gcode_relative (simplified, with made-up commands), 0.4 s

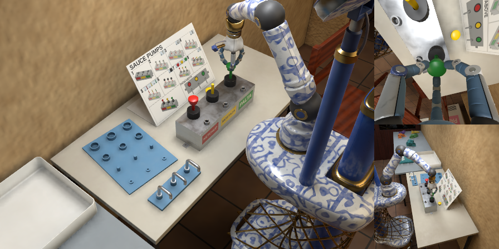R 483 -161 1014, 1 0 -100, 63 -77 1, 34, tips 0 -25 147, 22 13 146, -21 12 146. Base. Camera -317 1070 2153, 45 -53 -72, -77 -64 -1

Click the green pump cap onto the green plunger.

G91 G1 X0.4 Y0.1 Z-20.7 A0.0 B0.0 C0.0 S19.0
M100 (thumb) 0.0 1.3 -1.3
M100 (index) 0.0 -1.2 -0.5
M100 (middle) 1.0 -0.7 -1.0
